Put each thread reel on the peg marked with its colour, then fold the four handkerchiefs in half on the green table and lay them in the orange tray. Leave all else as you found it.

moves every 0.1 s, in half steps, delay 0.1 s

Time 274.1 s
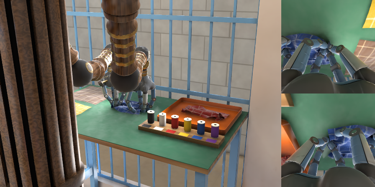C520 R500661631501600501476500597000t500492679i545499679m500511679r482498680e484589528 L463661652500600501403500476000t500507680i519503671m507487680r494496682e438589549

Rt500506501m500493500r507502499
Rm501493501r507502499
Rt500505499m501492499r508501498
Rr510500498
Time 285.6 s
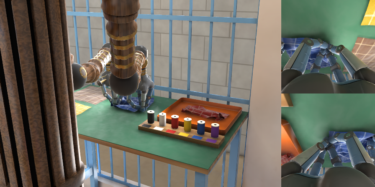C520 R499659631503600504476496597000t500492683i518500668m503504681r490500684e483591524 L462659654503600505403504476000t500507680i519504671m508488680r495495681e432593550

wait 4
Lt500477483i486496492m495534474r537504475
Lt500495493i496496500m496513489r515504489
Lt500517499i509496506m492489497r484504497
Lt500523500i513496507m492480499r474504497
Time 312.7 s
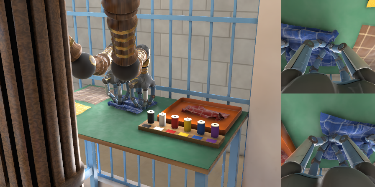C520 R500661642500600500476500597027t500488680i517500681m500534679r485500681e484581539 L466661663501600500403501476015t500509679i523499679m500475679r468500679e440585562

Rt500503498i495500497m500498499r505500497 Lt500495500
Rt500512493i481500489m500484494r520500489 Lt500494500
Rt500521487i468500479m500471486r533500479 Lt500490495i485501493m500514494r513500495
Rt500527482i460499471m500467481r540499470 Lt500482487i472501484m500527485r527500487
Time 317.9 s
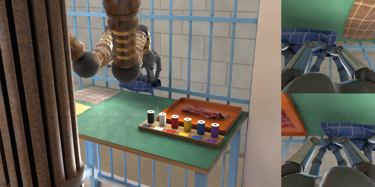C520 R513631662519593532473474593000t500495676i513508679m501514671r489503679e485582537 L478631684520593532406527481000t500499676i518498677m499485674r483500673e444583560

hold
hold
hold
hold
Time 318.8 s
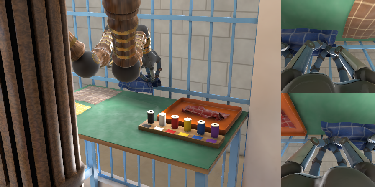C520 R514632663519592533473473592000t500495676i513508679m501514671r489503679e485582537 L478632684520592533406527481000t500499676i518498677m499485674r483500673e444583560

R510518506505500496500 L502518508505498496500
R510522508505500496500 L503524512505498496500
R511528509505500496500 L505528511506500498500
R510530508507500496500 L503530510508500498500
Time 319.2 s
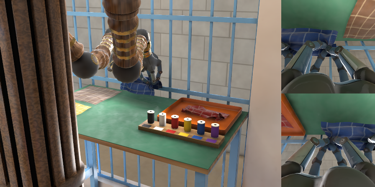C520 R516638666522590537472470591000t500496676i513508679m501514671r489503679e486582537 L480638687522590536406530482000t500499676i518498677m499485674r483500673e442584560

R507528502 L500530506507498496500
R503528495505502496500 L498530499505498496500
R500528492 L494530493504500499500
R496528485504500499500 L489528489504500499500
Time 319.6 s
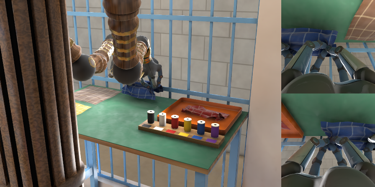C520 R516644666524589539472468590000t500496676i513508679m501514671r489503679e486584534 L480644688524589539407533483000t500499676i518498677m499485674r483500673e439587558

R492526479 L488524485e488512487
R492522477 L487520481e488512485
R491518475 L484518478502500499500e484512486
R489514474 L483516476
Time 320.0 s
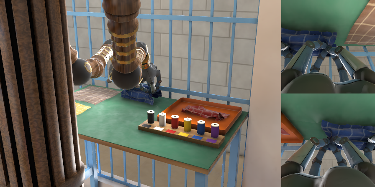C520 R513649662524588540471467590000t500496676i513508679m501514671r489503679e485587530 L478649684525588540407534484000t500499676i518498677m499485674r483500673e435590554

R488512472 L483512476
R488510472 L483510476
R489510474 L481512476
R488512472 L483510476
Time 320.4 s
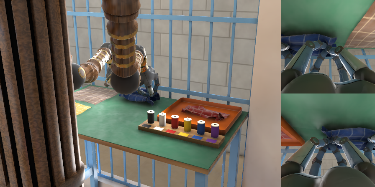C520 R510651657524588540471467590000t500496676i513508679m501514671r489503679e484591524 L475651679525588541407534484000t500499676i518497677m499485674r483500673e429594549

R486510473 L483510476
R488510472 L481510476
R489510474 L481510476
R489508474 L482510474
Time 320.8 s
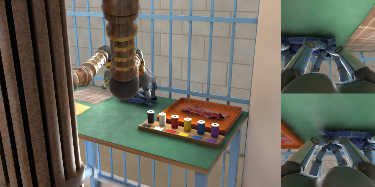C520 R507654652524588540471467590000t500496676i513508679m501514671r489503679e483593519 L472654674525588541407534484000t500499676i518498677m499485674r483500673e422597546

R488508472 L482508474
R488508472 L483508476
R488506472 L483508476e476508488
R489506474 L483506476
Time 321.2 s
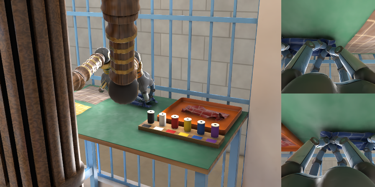C520 R504655647524588540471467590000t500496676i513508679m501514671r489503679e483596514 L469655669525588541407534484000t500499676i518498677m499485674r483500673e414600542

R489506474 L481506474
R488506472 L481506474
R489504474 L483506476
R489506476 L484506479
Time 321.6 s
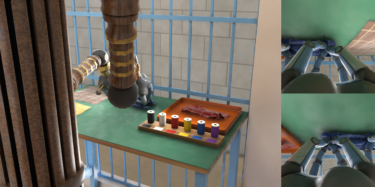C520 R501656642524588540472467590000t500496676i513508679m501514671r489503679e483598509 L466657663525588541407534484000t500499676i518498677m499485674r483500673e403603540

R492506479 L485506483
R496504485 L490504486
R496502486 L491502490
hold
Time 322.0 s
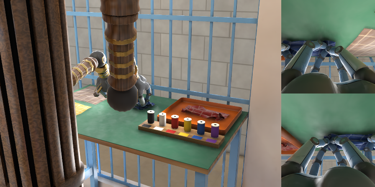C520 R499657639524588540471467590000t500496676i513508679m501514671r489503679e482599506 L464658661525588541407534484000t500499676i518498677m499485674r483500673e396604541

hold
hold
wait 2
R503500495t500516488i467495476m499487492r532497476 L495498497t500485489i471502481m501522486r518500489
R502498493t500498497i487496488m499499499r511497489 L495498495499498502500t500504497i487502491m501507495r505500497
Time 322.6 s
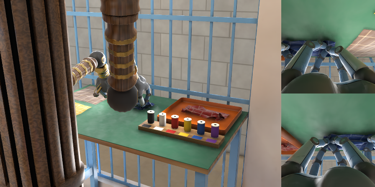C520 R499657639524588540471467590000t500496676i513508679m501514671r489503679e482599506 L464658660525588540407534484000t500499676i518498677m499485674r483500673e395604541

R500498492498502501500t500481502i511496499m499513506r485497500 L495498495t500523502i506502499m501489502r490500504
R500498492496500501500t500478503i519496500m499518508r477497501 L495498495499500502500t500528504i514502502m501482505r485498506
R500496494t500482503i521495503m500518508r478498502 L495498495496500501500t500524503i516501503m501478507r485498506
R499496496499500502500t500487502i513495502m500509504r488500501 L498496494496500501500t500515502i511500503m501489504r492499503
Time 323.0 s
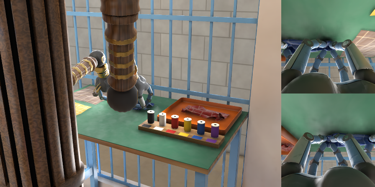C520 R499657638523589539471468590036t500475678i528503678m500530678r471500679e482599506 L462657660524589539407532482035t500526678i529500678m500471678r470500678e397604541

R498498494t500493501i504497501m500503501r497500500 L498496492t500507501i503500501m500497501
R498496494498500501500 L498496492499500502500
R498496494496500501500m500499500
R498496494 L498498494498500501500
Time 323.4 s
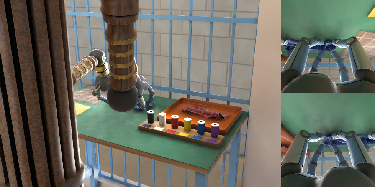C520 R499657637522590537472469591045t500468679i533500679m500533679r467500679e482599506 L462657659523590537407531482046t500533679i532500679m500467679r468500679e397604541

R498498494499500502500 L496498495496500501500
R498498494499500502500 L496496495
R500496494498500501500 L498496494499500502500
R498498494498500501500 L498498494499500502500
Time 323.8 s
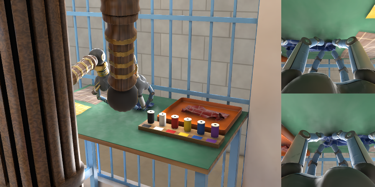C520 R498657636521591536472470591045t500468679i532500679m500532679r468500679e483599506 L461657658522591536406530482046t500533680i532500679m500467679r468500679e399604541

L498498494
hold
hold
hold
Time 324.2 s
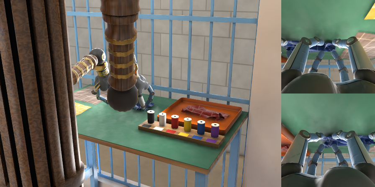C520 R498657636521591535473471592045t500468679i532500679m500532679r468500679e482599506 L461657658521591535406529481046t500533680i532500679m500467679r468500679e399604541

R499492498497500503500 L501492498498500501500
R500486500495500504500 L504488499495500504500
R503482503491500505500e491490529 L506484500491500506500
R504480505489500507500 L507478502489500507500e588480505
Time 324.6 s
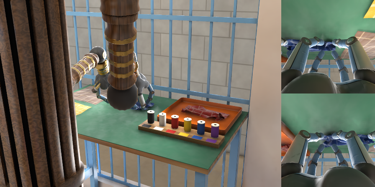C520 R498655636519593531473474593045t500468679i532500679m500532679r468500679e482597510 L462655658519593531406526481046t500533680i532500679m500468679r468500679e407602541

R501480510488500508500 L507480504488500508500
R503484512486500508500 L510484506486498510500
R502488514484500509500 L512488507484498511500
R502492514484502511500 L515492508484500511500
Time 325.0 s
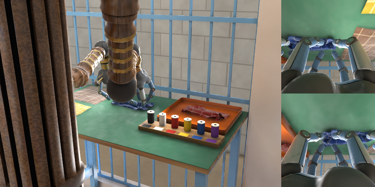C520 R498651639513597521475483595045t500468679i532500679m500532679r468500679e481593520 L464652659514597521404518478046t500533680i532500679m500468679r468500679e425596545

R503494512486500510500 L512494507488500509500
R502496508489500505500 L509494504491500506500
hold
R499498498500500500500
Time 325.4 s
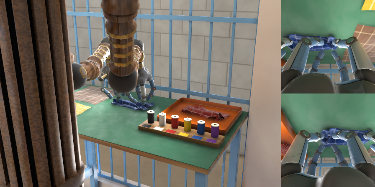C520 R499651641509599513476489596045t500468679i532500679m500532679r468500679e482589527 L466651661509599514403512477046t500533680i532500679m500468679r468500679e432592550

hold
L499498498
R502498499
R508498506499500502500 L502500506499500502500
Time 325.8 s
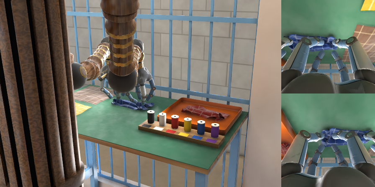C520 R499651641508599514475489596045t500468679i532500679m500532679r468500679e482589527 L465651661509599514403512477046t500533680i532500679m500468679r468500679e432592550

R513498511497500503500 L500500515497500503500
R520498519495500504500 L499500521495500504500
R526500526493500504500 L499498527493500504500
R529498529493500504500 L498498532493500504500
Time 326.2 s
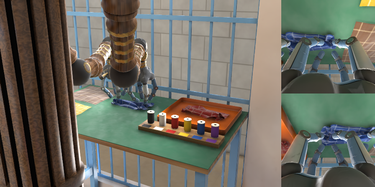C520 R504651646505599509476493597045t500468679i532500679m500532679r468500679e484584535 L465652667506599509403508476046t500533680i532500679m500468679r468500679e437588557

R528498526493500504500 L498498532493500506500
R522498521495500504500 L498498523495500505500
R514498513497500503500 L498496515
R507496504 L500496506500500500500
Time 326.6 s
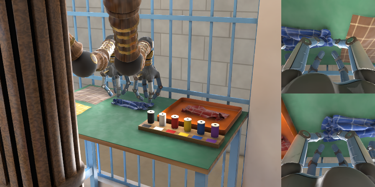C520 R508652651503600504476497597045t500468679i532500679m500532679r468500679e487576544 L465652672503600505403504476046t500533680i532500679m500468679r468500679e441584565

hold
hold
hold
hold
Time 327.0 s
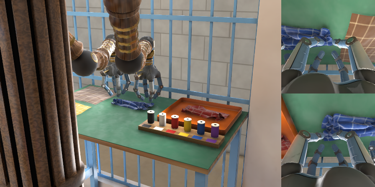C520 R508652651503600504476496597045t500468679i532500679m500532679r468500679e488576544 L465652672503600505403504476046t500533680i532500679m500468679r468500679e441583566

hold
R500498500
hold
R499498498
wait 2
R501504498t500499500i501500500m500502500r499500500 L499502496498500501500t500496500i496500500m500504500r504500500
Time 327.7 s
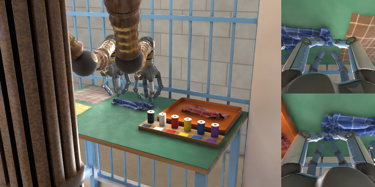C520 R508652651503600504476496597045t500468679i532500679m500532679r468500679e488576545 L465652672503600505403504476046t500533680i532500679m500468679r468500679e441583565

R501510498498500501500 L497508497497500503500t500495498i495500498m500506498r505500498
R503514497495500504500t500499500 L495514497497500503500t500489495i485500493m500515493r515500493e509490516
R503516497495500504500 L493518498495500504500t500497499i496500499m500504499r504500499
R503520495497500503500 L495518497t500495498i492500497m500507497r508500497
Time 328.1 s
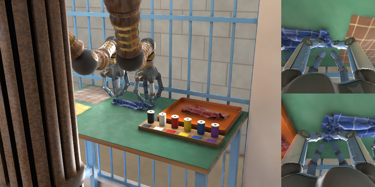C520 R509655651501600501476499597048t500467679i533500679m500534679r467500679e489573547 L464655672501600501403502476026t500524676i522500675m500478675r478500675e442582568

R501518498499500502500 L497518497499500502500t500492497i489500495m500510495r511500495
R501518496 L497516497t500504502i506500503m500494503r494500503
R501516496 L499514496500500500500
R501514496500500500500 L499510496
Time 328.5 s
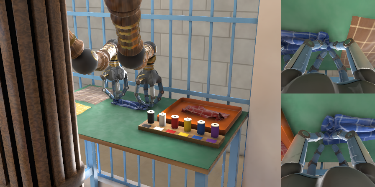C520 R509660651500600500476500597048t500467679i533500679m500534679r467500679e490572549 L463659671500600500403500476030t500526678i524500677m500476677r476500677e441582569

R499508498 L499506498
R499506496
Ri504500501 L501500498
Li501500500
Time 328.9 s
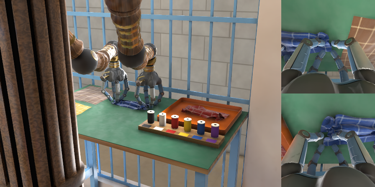C520 R509661651500600500476500597048t500467679i531500678m500534679r467500679e490572549 L463660672500600500403500476037t500529679i528500679m500472679r472500679e441582569

Ri504499501
R499500496t500505500i497500501m500495500r505500500 Lt500495500i495500500m500505500r505500500
Ri497500501 Li495500500
Rt500505500i496500501m500494500r505500500 Lt500495500i495500500m500506500r505500500
Rt500505500i495500500m500493499r506500500 Lt500495500i495500500m500506500r506500500
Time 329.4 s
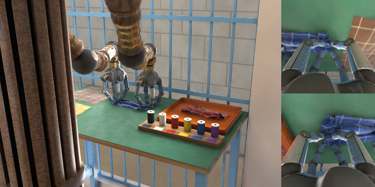C520 R509661651500600501476499597040t500471679i531500679m500531679r471500679e490572549 L463660671500600500403501476029t500524679i524500679m500476679r475500679e441582569

Rt500505500i494500500m500494500r506500500 Lt500495500i496500500m500506500r505500500
Rt500505500i494500500m500494500r506500500 Lt500495500i496500501m500506500r506500500
Rt500505500i499500500m500494500r506500500 Lt500495500i496500500m500506499r506500499
Rt500506500m500494500r506500500 Lt500495500i495500500m500506500r506500500
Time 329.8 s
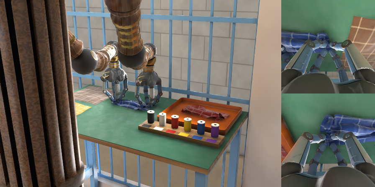C520 R508661651499600500476500597028t500477679i528500680m500524679r477500679e490571549 L463660671500600501403501476016t500518679i519500679m500482679r481500679e441582569

Rt500506500i500500499m500494500r506500500 Lt500495500i494500500m500506500r506500500
Rt500506499m500494499r506500499 Lt500495500i495500500m500506500r505500500
Rt500506499m500493499r507500499 Lt500494499i494500499m500507499r506500499
Rt500506500m500493499r506500500 Lt500493499i493501499m500508500r507500499
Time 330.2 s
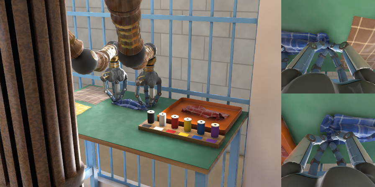C520 R508661651499600500476500597015t500484679i529500679m500518679r484500679e490571549 L463660671500600501403501476005t500513680i515499680m500488680r487500680e441582569

Rt500505500m500494500r505500500 Lt500493499i497501499m500508501r508500500
Rt500505500m500494500r506500500 Lt500492498m500509499r509500500
Rt500506500m499493499r507500499 Lt500495497i494501497r511500498
Rt500507499m499494499r509501501 Lt500485492i480502490m499522489r521499488
